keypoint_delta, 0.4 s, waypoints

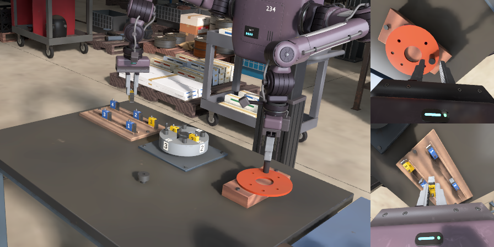R -148 525 1641, 0 100 0, -97 0 -24, 13. L 278 559 1268, 0 100 0, 21 0 98, 34. Base. Camera 660, 3 36 93, 100 -8 0

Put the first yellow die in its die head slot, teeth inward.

R605496424490499489515500512 L500500500 B500500500
